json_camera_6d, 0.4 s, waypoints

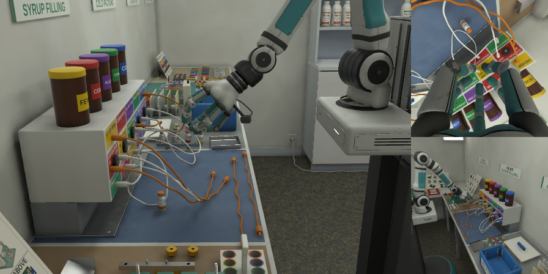R -38 -37 1121, -74 66 11, -67 -72 -21, 33, tips 0 -24 146, 23 -7 146, 14 20 146, -15 20 147, -23 -8 147. Base. Camera 1375, -2 -94 -33
{"arm": {"position": [-0.038, -0.037, 1.121], "rotation": [0.059, 0.225, -0.973, -0.666, -0.717, -0.206], "gripper": 0.033, "thumb": [0.000, -0.024, 0.146], "index": [0.023, -0.007, 0.146], "middle": [0.014, 0.020, 0.146], "ring": [-0.015, 0.020, 0.147], "little": [-0.023, -0.008, 0.147]}, "base": [0.000, 0.000, 0.000]}

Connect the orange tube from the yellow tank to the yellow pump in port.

{"arm": {"position": [-0.003, -0.031, 1.178], "rotation": [0.263, 0.332, -0.906, -0.862, -0.341, -0.375], "gripper": 0.033, "thumb": [0.000, -0.025, 0.146], "index": [0.023, -0.007, 0.146], "middle": [0.014, 0.020, 0.147], "ring": [-0.014, 0.020, 0.147], "little": [-0.024, -0.007, 0.147]}, "base": [0.000, 0.000, 0.000]}
